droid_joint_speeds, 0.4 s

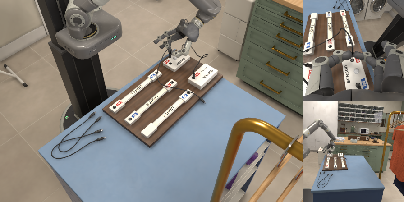R joints -43 48 6 89 -67 119 -147, 424 230 974, -18 -80 -57, -97 23 -1, 3, tips 0 -16 159, 30 89 178, 0 10 162, -30 90 178. Torso joints 768. Base. Camera 1172 -621 1988, -46 43 -77, 72 70 -3

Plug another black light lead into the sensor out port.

[0.01, 0.08, 0.03, -0.01, 0.05, -0.12, 0.13, 1.00, 0.000, 0.000, 0.000, 0.000, 0.003, -0.001, 0.000, 0.000, 0.000, 0.000, 0.003, -0.001, 0.000, 0.000, 0.000, 0.000]
